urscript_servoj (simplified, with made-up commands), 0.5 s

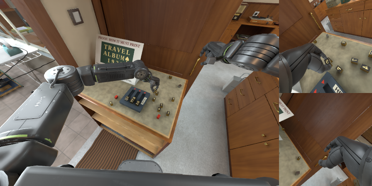R joints 125 72 -110 127 48 -60 68, 541 -267 313, 47 0 -88, 88 0 47, 19, tips 12 17 104, 12 61 105, 6 36 63, -9 34 55, -18 32 50. L joints 85 19 -94 88 78 -47 31, 535 -77 100, -16 -12 -98, -71 71 3, 8, tips 12 -25 104, 13 -55 105, 6 -38 53, -9 -35 47, -18 -35 43. Torso joints 733. Base. Camera 131 2 539, 64 3 -76, 5 -100 0
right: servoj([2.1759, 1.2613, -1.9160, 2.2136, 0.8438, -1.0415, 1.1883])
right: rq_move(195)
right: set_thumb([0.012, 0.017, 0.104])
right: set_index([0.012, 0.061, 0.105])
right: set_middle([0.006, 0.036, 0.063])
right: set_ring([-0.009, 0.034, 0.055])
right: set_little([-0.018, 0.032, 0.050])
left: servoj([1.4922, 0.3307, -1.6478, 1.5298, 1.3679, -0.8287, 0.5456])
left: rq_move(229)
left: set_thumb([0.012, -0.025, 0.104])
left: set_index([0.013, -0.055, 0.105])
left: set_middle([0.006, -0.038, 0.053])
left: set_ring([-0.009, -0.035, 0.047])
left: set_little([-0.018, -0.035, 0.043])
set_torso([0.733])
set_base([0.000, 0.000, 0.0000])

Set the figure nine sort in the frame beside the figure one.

right: servoj([2.1761, 1.2622, -1.9162, 2.2137, 0.8438, -1.0415, 1.1878])
right: set_little([-0.018, 0.033, 0.050])
left: servoj([1.4618, 0.3783, -1.5922, 1.5018, 1.5833, -0.8725, 0.1651])
left: rq_move(255)
left: set_thumb([0.014, -0.039, 0.099])
left: set_index([0.015, -0.041, 0.101])
left: set_little([-0.018, -0.035, 0.042])
set_base([0.000, 0.000, -0.0001])
